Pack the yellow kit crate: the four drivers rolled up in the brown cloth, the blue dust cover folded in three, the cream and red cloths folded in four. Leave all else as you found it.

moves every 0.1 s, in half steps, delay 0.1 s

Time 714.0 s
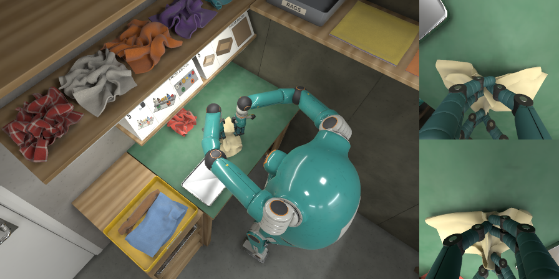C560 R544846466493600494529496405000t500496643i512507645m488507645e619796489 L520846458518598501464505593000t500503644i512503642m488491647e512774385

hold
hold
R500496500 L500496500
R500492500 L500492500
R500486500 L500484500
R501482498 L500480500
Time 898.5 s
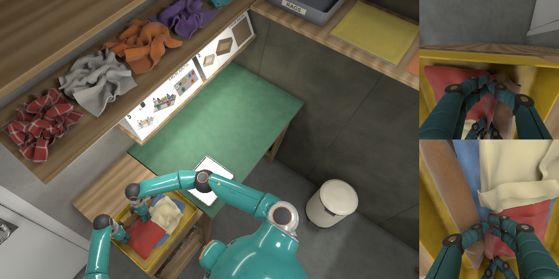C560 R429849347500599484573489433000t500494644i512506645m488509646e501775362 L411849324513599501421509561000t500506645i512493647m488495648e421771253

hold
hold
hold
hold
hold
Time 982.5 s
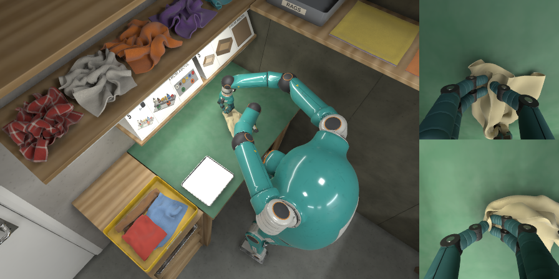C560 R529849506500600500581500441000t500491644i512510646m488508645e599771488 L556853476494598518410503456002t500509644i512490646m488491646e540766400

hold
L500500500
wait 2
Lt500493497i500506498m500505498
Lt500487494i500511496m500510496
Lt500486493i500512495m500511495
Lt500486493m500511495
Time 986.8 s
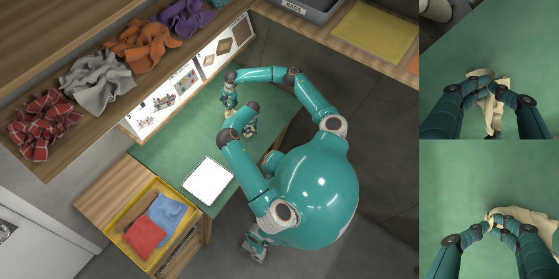C560 R532838503500600500589500453002t500492644i512514647m488508645e604764491 L554834459500599511405503470000t500506643i512493645m488493645e523745392

R502506501t500492501i500502499m500507501 Lt500486493
Rt500496501i500502500m500504501 L498500503
R500502497 Lm500511495
hold
hold
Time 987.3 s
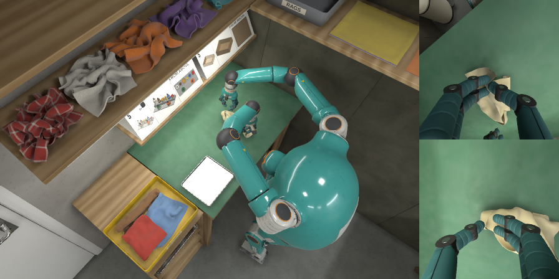C560 R533838504500600501589501454015t500484646i512515646m488515647e605764492 L554834460500599511405504470000t500506643i512493645m488494645e523746392

hold
hold
hold
hold
hold
Rt500499500i500502501m500501500 L500500503500502500500
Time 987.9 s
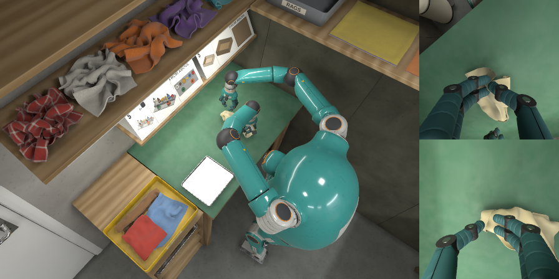C560 R533838504500600501589501454015t500484646i512515646m488516647e604764491 L554834460500599511405503470000t500506643i512493645m488494645e523746392

R502498501t500496500i500504501m500504500 L498498506500504500500
R502496504501502498500i500504500 L497496508502508501500
R503492507 L497492508503510502500
R504490508500504500500t500495500i500505500m500504500 L496486509504510501500
R506486509t500497500i500504500 L495484511504508501500
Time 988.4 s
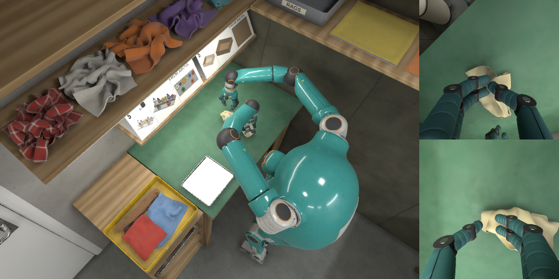C560 R533837505500600501588500453022t500480646i512519647m488519647e604764492 L553833462500599512403503476000t500506644i512493645m488494645e523746393

R507484510497504500500t500494500i500506500m500506500 L495482511504510501500
R511482513497504500500t500497500i500503500m500503500 L496478509504512501500
R517482517495506504500t500496500i500504500m500504500 L496472509505516504500
R524480522492506504500t500497500i500503500m500503500 L497468508506518505500
R528480523492506504500 L498466506508518503500
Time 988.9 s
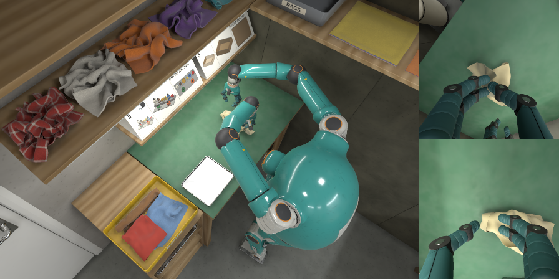C560 R536833508498600498586500449034t500474646i512525647m488525647e608762493 L552827464500599517401502488000t500506644i512493645m488494645e522744391

R530480524494504505500t500498500i500502500m500502500 L496466505506516502500
R529482521495504504500e533484509 L496466505505512504500
R529482521495504504500i500502500m500501500 L498466506503512502500
R529480521495504504500i500501500 L498466506503512502500
R531482522493504503500t500499500i500502500m500502500 L496464505505510504500
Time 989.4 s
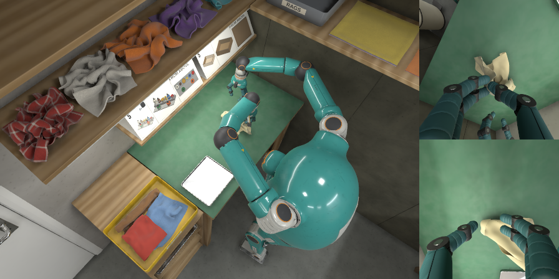C560 R544827514494600492583501445039t500472646i512527647m488527647e617758495 L551817466500598522400500502000t500506643i512493645m488494645e520739389

R532484521493504503500i500501500 L498462503505510504500
R532484521495504504500t500498500i500501500 L498460503504512501500
R532484518495504504500 L500460503504512501500
R530484517495504504500i500501500 L499460502503512502500
R529486514495504504500 L499460502505512504500
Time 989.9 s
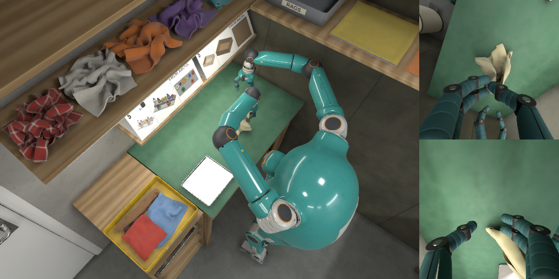C560 R553823519491599487581500442042t500470646i512529647m488529647e625757497 L550807467501597526401497513000t500506643i512493645m488494645e519734387

R527490510495504504500t500499500i500502500m500501500 L499460502505512504500
R526492509496504502500i500501500 L499460502505512504500
R524494505496504502500i500501500m500502500 L499460502503512502500
R523494502493504503500 L500460500503512502500
R523496502 L500458500505510504500
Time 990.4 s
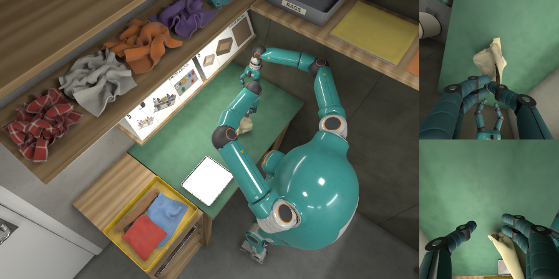C560 R560820521487598484579500439044t500469646i512530647m488530647e633755497 L550796468501596530403494524000t500506643i512493645m488494645e518729384

R524496500496502502500 L500458500505510504500
R526496499496502502500t500499500i500501500 L501460498505510504500
R526496499496504502500 L501460498505510504500
R524496498496504502500 L500460500502510504500
R524498498496502502500t500499500i500501500 L500460500502510504500
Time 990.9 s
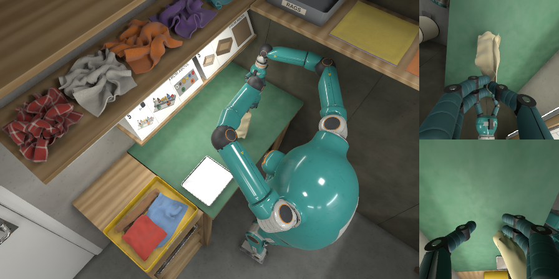C560 R567819521485597480577499436045t500468646i512531647m488531647e640754497 L550784468501594534406489532000t500506643i512493645m488494645e518724381

R525498496496502502500i500501500m500501500 L500460500505510504500
R525498493496502502500 L500460500505510504500
R525496493496502502500t500499500i500501500 L500460500503510502500
R524498490496502502500 L500460500503508502500
R524498490496502502500i500501500m500501500 L500460500503508502500
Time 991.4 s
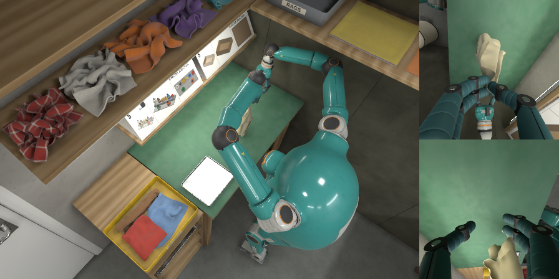C560 R573818519482596477576499435047t500467646i512531647m488531647e647753496 L550773468501593537410485541000t500506643i512493645m488494645e518720379

R524498490496502502500 L500458500505510504500
R523500489496502502500 L500460500504510505500
R523500489497502500500 L500460500502508504500
R521500488497502500500t500499500i500501500 L500462500503508502500
R518500488496502502500 L500468500503506502500
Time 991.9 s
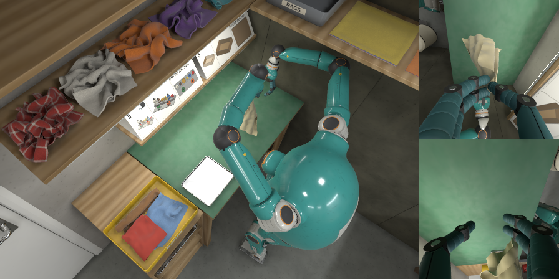C560 R580818516480595475575498434048t500467646i512532647m488532647e654751494 L550762468502592540414481547000t500506643i512493645m488494645e519716377

R511500491 L500476500502504501500
R507498497
L500498500500502500500
R500500500
hold
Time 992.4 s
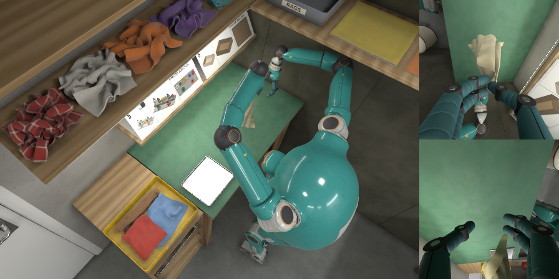C560 R582818515479594474574497433049t500466646i512533647m488532647e657750493 L550758468502591541416480550000t500506643i512493645m488494645e520715376

hold
hold
hold
hold
hold
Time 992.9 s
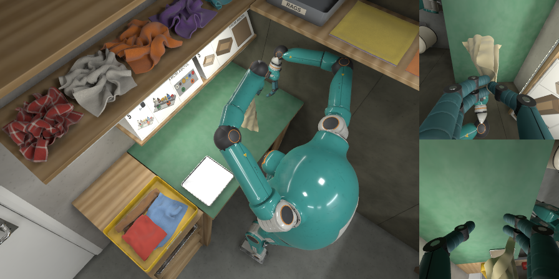C560 R582818515479594474574497433049t500466646i512533647m488532647e657750493 L550758468502591541416480550000t500506643i512493645m488494645e520715376

hold
hold
hold
hold
hold
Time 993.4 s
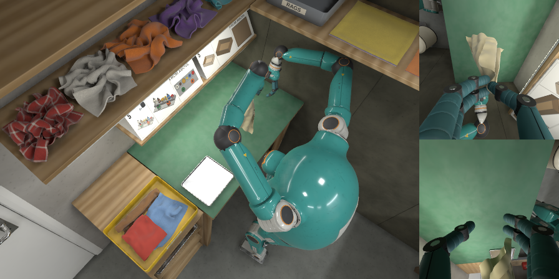C560 R582818515479594474574497433049t500466646i512533647m488532647e657750493 L550758468502591541416480550000t500506643i512493645m488494645e520715376

hold
hold
hold
hold
hold
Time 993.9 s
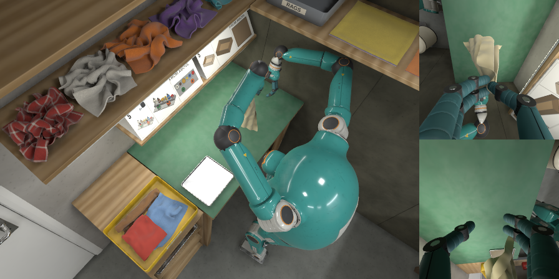C560 R582818515479594474574497433049t500466646i512533647m488532647e657750493 L550758468502591541416480550000t500506643i512493645m488494645e520715376

hold
hold
hold
hold
hold
